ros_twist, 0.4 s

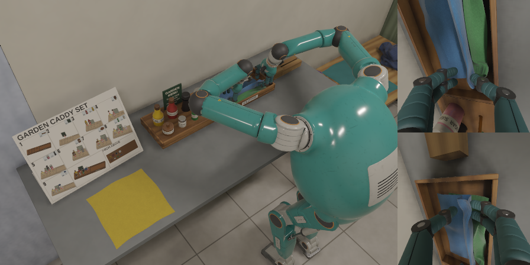R 536 -94 880, 37 1 -93, -93 3 -37, 23, tips 0 -20 145, 12 19 146, -12 19 147. L 539 103 882, 38 -1 -92, -90 24 -37, 23, tips 0 21 146, 12 -19 147, -12 -19 147. Base. Camera -451 974 2074, 55 -39 -74, -58 -81 0

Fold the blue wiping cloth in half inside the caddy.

right_twist: {linear: {x: -0.019, y: 0.000, z: 0.036}, angular: {x: -0.03, y: -0.01, z: 0.03}}
right_gripper: {position: 0.022}
right_thumb: {thumb_x: 0.000, thumb_y: 0.000, thumb_z: 0.000}
right_index: {index_x: 0.000, index_y: 0.000, index_z: 0.000}
right_middle: {middle_x: 0.000, middle_y: 0.000, middle_z: 0.000}
left_twist: {linear: {x: -0.019, y: 0.000, z: 0.037}, angular: {x: -0.05, y: 0.00, z: 0.13}}
left_gripper: {position: 0.022}
left_thumb: {thumb_x: 0.000, thumb_y: 0.000, thumb_z: 0.000}
left_index: {index_x: 0.000, index_y: 0.000, index_z: 0.000}
left_middle: {middle_x: 0.000, middle_y: 0.000, middle_z: 0.000}
cmd_vel: {linear: {x: 0.000, y: 0.000}, angular: {z: 0.000}}
